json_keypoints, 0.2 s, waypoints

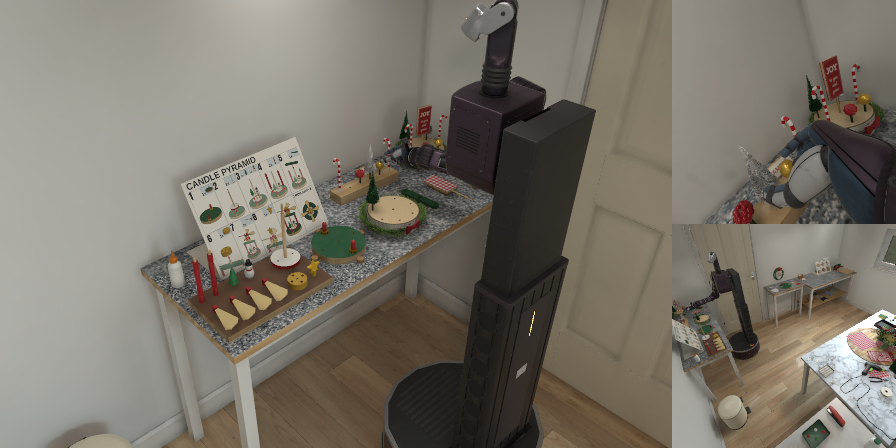R 579 -196 915, 77 44 -47, 49 -87 -1, 26, tips 12 13 105, 13 66 105, 5 37 62, -8 34 55, -18 33 50. Base. Camera -744 1185 1949, 62 -54 -57, -66 -75 -1
{"arm": {"points": [486.9, -248.7, 970.9, 568.1, -176.4, 915.1, 590.7, -216.5, 914.9], "thumb": [12.5, 12.7, 104.6], "index": [12.7, 65.9, 105.4], "middle": [5.3, 37.0, 62.0], "ring": [-8.1, 33.8, 55.0], "little": [-17.9, 32.7, 49.9]}, "base": [0.0, 0.0, 0.000]}

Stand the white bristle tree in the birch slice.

{"arm": {"points": [495.0, -245.7, 968.2, 578.6, -177.0, 911.4, 599.5, -217.8, 911.3], "thumb": [12.5, 13.0, 104.6], "index": [12.7, 66.2, 105.4], "middle": [5.3, 37.0, 62.1], "ring": [-8.0, 33.7, 55.6], "little": [-18.0, 32.3, 49.8]}, "base": [0.0, 0.1, 0.000]}
